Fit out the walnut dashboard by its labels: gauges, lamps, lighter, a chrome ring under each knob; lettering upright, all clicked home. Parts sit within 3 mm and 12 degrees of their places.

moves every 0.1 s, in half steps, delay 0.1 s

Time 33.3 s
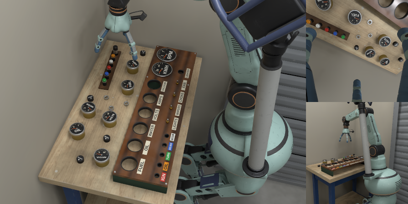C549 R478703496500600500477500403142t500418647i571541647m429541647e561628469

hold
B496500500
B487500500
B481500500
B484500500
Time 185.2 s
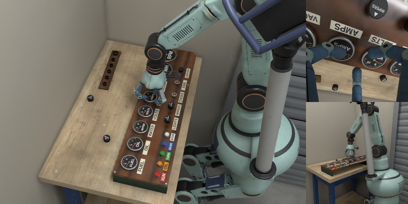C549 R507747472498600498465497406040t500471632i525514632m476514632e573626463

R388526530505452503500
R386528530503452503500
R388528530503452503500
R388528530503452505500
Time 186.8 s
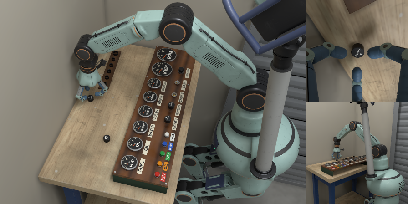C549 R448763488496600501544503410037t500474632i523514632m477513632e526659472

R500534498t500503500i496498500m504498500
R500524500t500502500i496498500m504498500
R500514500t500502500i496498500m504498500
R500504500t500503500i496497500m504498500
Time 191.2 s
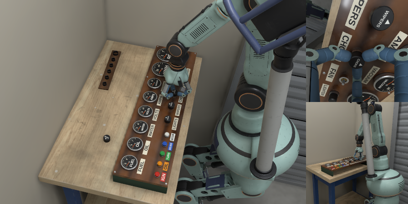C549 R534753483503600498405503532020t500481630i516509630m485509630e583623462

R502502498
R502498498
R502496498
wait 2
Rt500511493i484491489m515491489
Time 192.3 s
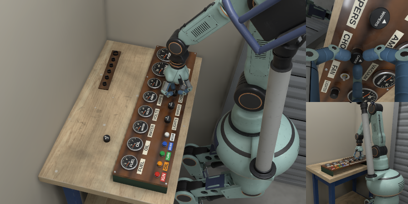C549 R534749483503600498405504532023t500480631i517510632m484511632e586622460

R435482455500462502500
R414498439498442502500t500498501m497501501
R407508435498432502500
R405514433499426504500
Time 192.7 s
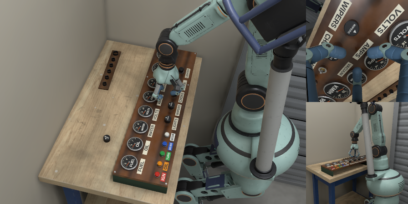C549 R521744474503600498400503505039t500471632i524514632m476514632e582623462

R404516431499424504500
R404518431499426504500
R405518433499428504500
R405520433499426504500
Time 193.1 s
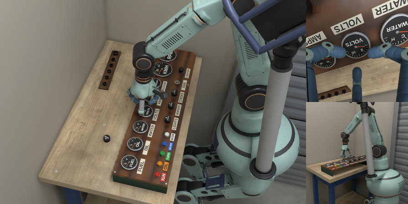C549 R500748459502600499412502452040t500471633i524514632m476514632e565628462

R407524435499426504500
R410528436498428502500
R419538442498438502500
R430546452499450504500
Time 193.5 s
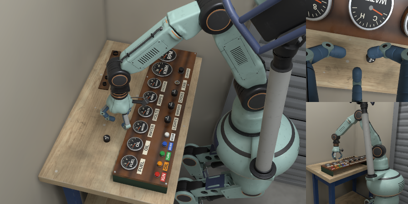C549 R480753445501600500451501413040t500471633i524514632m476514632e548637456

R456544471500468502500
R478536486500486502500
R493518497
R500506500
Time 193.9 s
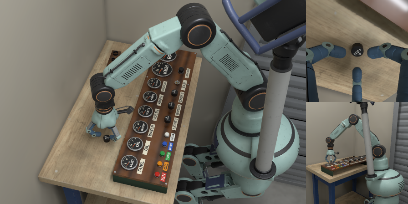C549 R469762437501600501475501403040t500471633i524514632m476514632e537646452

hold
hold
R500518500t500507500i496498500m504498500
R500534498
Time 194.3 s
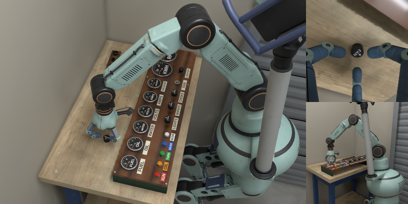C549 R469762437500600500475500403040t500471633i524514632m476514632e537646452

R498534498i496498500m504497500
R500526500t500503500i496498500m504497500
R500514502t500502500i496498500m504497500
Rt500503500i496498500m504498500
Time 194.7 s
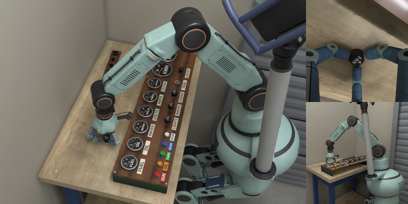C549 R469769437500600500475500403029t500478633i520511633m480511632e534649452

R500500500t500503500i496497500m504498500
Rt500504500i496497500m504498500
Rt500503497i494496496m506497496
R500498500t500512491i483490486m517490486
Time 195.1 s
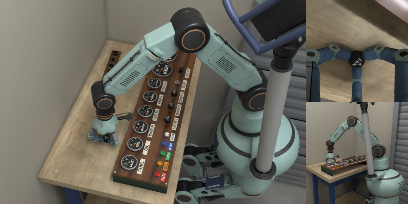C549 R469770437500600500475500403022t500480633i517509633m483509633e534649452

R500486500t500520484i474485474m526485474
R503468503500502500500t500521484i473485473m527485474
R513448511500510500500i474486475
R526436523500520500500
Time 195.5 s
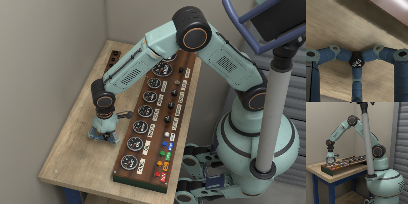C549 R469766437500600500474500403019t500482632i516508631m485509631e535648452

R544438539500530500500
R559448554500540498500m526484474
R573460568500546498500
R581472576500550500500
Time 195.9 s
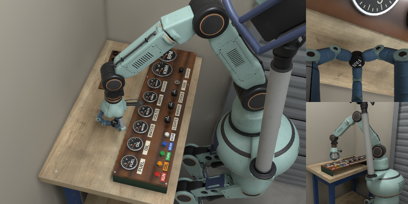C549 R478753445499600500454500411019t500482632i516509631m485509632e548638457

R586480579502552500500
R588486581502552498500
R585490577500550498500
R586490579500552498500
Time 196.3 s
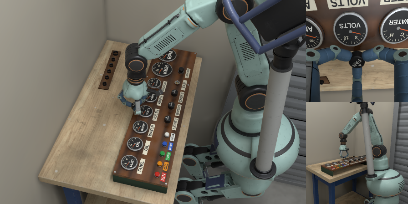C549 R497748463499600500424499435019t500482632i516509631m485509632e564629462

R588488582502552498500
R588488582502552498500
R586490579502550498500
R586492581502550498500
